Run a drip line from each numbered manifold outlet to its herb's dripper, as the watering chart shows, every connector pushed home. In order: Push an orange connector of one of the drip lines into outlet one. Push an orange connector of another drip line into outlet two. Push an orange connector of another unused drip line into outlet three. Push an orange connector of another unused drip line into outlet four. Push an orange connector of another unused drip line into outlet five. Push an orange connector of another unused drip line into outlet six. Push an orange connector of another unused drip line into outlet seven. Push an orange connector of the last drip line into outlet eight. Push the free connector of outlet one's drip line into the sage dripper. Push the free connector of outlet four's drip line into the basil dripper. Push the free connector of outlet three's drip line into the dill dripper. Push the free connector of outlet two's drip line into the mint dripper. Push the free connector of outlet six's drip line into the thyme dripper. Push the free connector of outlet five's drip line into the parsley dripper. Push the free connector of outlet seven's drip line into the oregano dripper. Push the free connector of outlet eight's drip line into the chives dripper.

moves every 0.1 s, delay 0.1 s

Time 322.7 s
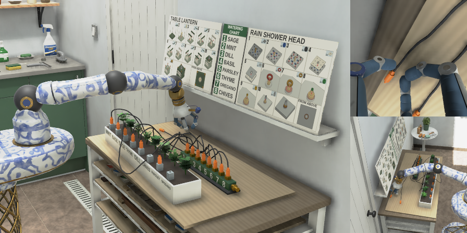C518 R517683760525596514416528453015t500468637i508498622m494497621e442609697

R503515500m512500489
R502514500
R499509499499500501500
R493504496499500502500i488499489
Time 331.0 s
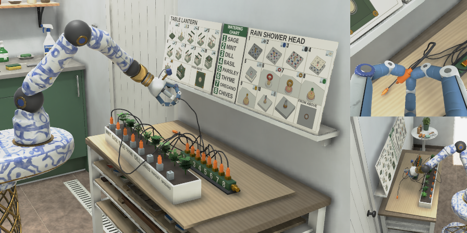C518 R507636725581558504461559429007t500485632i508507631m495508631e413555669

R519481452495500485500t500518488i482487483m515486483
R518482453495500485500
R517483453494500486500
R517484452494500486500m516486483
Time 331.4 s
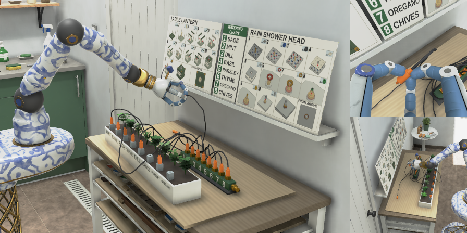C518 R516627704592539500474561425007t500486632i507507631m495508631e409554660

R517485450494499486500e498511468
R516487448494499487500
R514488447493499487500
R512489448492499487500
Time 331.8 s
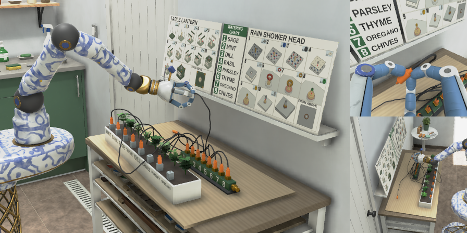C518 R523620683598522498486557419007t500486632i507508631m495508631e407557648

R511491446492499487500
R509493445492499487500
R505496444490498487500
R502498444489498488500
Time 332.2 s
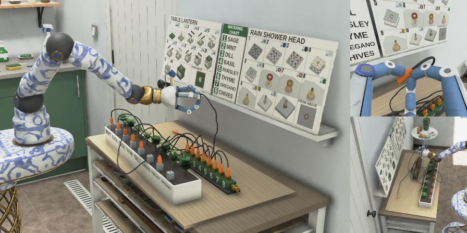C518 R527615660600504498497549413007t500486632i507508631m495508631e405564635

R498501445489497489500
R493505445488496490500
R487509446487495491500
R483513450486494493500
